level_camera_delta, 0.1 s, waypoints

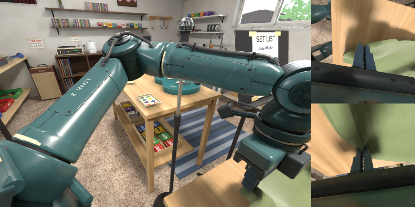R 521 365 281, -14 96 25, -89 -1 -46, 4. L 196 274 170, 0 100 -1, 88 0 47, 4. Base. Head 35 28. Camera 1206, 0 47 88, 100 0 0

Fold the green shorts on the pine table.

R503488494502500501497 L525469452501500500498 B500500500 E498502
